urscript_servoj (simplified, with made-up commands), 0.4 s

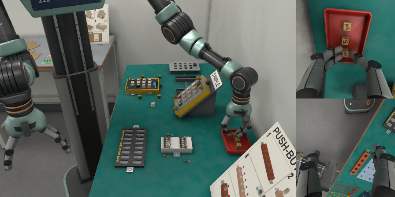R joints 14 -7 101 -7 -114 -91, 476 -203 202, 0 0 -100, 0 100 0, 126, tips 0 -75 146, 12 74 147, -12 74 147. L joints 24 24 45 23 -73 46, 496 472 29, 0 0 -100, -44 -90 0, 16, tips 0 17 146, 12 -16 147, -12 -16 147. Torso joints 889. Base. Camera 1049 -125 679, -77 34 -54, 42 91 -4
right: servoj([0.2368, -0.1154, 1.7551, -0.1230, -1.9902, -1.5938])
right: rq_move(0)
right: set_thumb([0.000, -0.075, 0.146])
right: set_index([0.012, 0.074, 0.147])
right: set_middle([-0.012, 0.074, 0.147])
left: servoj([0.4229, 0.4254, 0.7869, 0.4018, -1.2656, 0.8105])
left: rq_move(223)
left: set_thumb([0.000, 0.017, 0.146])
left: set_index([0.012, -0.016, 0.147])
left: set_middle([-0.012, -0.016, 0.147])
set_torso([0.889])
set_base([0.000, 0.000, 0.0000])

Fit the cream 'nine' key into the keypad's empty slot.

left: servoj([0.4106, 0.4296, 0.8137, 0.4062, -1.2796, 0.8178])
left: rq_move(215)
left: set_thumb([0.000, 0.019, 0.146])
left: set_index([0.012, -0.018, 0.147])
left: set_middle([-0.012, -0.018, 0.147])
set_base([0.000, 0.000, -0.0003])
